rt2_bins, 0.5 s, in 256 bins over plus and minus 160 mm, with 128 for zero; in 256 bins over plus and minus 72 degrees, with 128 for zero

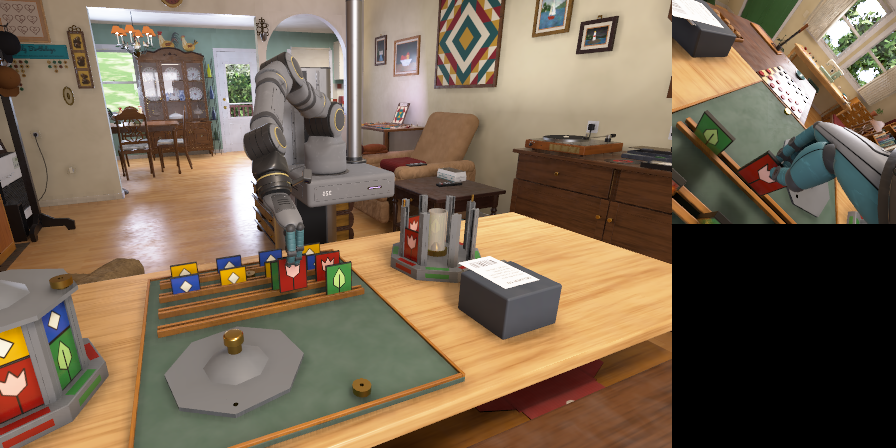R 587 -277 104, 0 0 -100, 100 -2 0, 0, tips 12 33 104, 17 46 105, 4 46 105. Base. Camera 1210 -458 381, -87 37 -32, 40 92 -2

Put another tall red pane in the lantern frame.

0 118 186 180 127 129 105 255 128 128 128 128 128 128 128 128 128 128 128 128
